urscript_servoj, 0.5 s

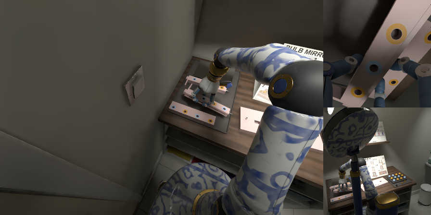R joints -7 30 18 94 -3 60 -151, 493 194 70, -8 9 -99, -99 7 9, 41, tips 0 -33 147, 20 17 145, -20 17 144. Torso joints 468. Base. Head 26 55. Camera 4 183 641, 51 25 -82, 44 -90 0
servoj([-0.1254, 0.5214, 0.3203, 1.6453, -0.0532, 1.0392, -2.6331])
rq_move(182)
set_thumb([0.000, -0.033, 0.147])
set_index([0.020, 0.017, 0.145])
set_middle([-0.020, 0.017, 0.144])
set_torso([0.468])
set_base([0.000, 0.000, 0.0000])
set_head([0.4563, 0.9641])

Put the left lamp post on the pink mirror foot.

servoj([0.1516, 0.6089, 0.3079, 1.5221, 0.3181, 1.3239, -2.6818])
rq_move(209)
set_thumb([0.000, -0.017, 0.142])
set_index([0.012, 0.007, 0.140])
set_middle([-0.011, 0.007, 0.140])
set_base([0.000, 0.000, 0.0002])
